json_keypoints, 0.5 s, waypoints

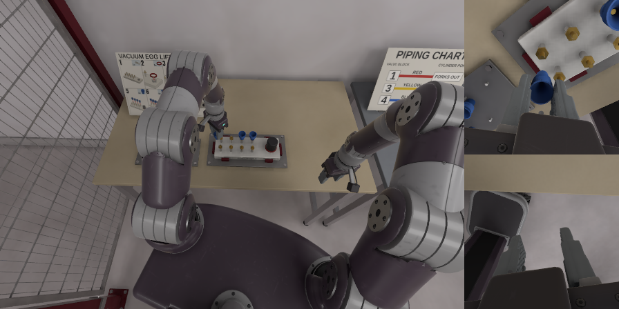R 421 -189 173, 0 0 -100, 53 -85 0, 44. L 486 279 126, -1 0 -100, -44 -90 0, 27. Base. Camera 5 24 893, 46 18 -87, 36 -93 0
{"right": {"points": [420.4, -188.4, 293.3, 403.6, -161.7, 173.2, 437.5, -215.7, 173.4]}, "left": {"points": [487.5, 278.4, 245.7, 475.6, 258.0, 125.7, 496.2, 300.0, 125.7]}, "base": [0.0, 0.0, 0.000]}

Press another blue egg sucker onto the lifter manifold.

{"right": {"points": [420.9, -188.8, 293.1, 404.0, -162.0, 173.0, 437.8, -216.0, 173.1]}, "left": {"points": [525.5, 228.5, 255.2, 514.5, 207.7, 135.3, 534.6, 248.7, 135.1]}, "base": [0.1, -0.1, 0.000]}
